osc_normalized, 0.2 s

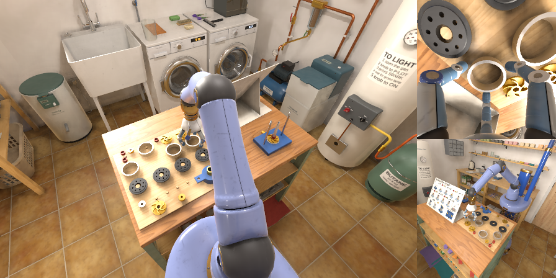R 597 -124 29, 0 1 -100, 91 42 0, 77, tips 0 -47 147, 40 23 147, -41 23 147. Base. Head -29 49. Camera 9 114 754, 58 -32 -75, -48 -88 0

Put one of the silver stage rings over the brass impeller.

[0.000, 0.000, 0.000, 0.000, 0.000, 0.000, 0.04, 0.000, 0.029, 0.000, -0.025, -0.018, 0.000, 0.023, -0.012, 0.000, 0.000, 0.000, 0.000, 0.000, 0.000]
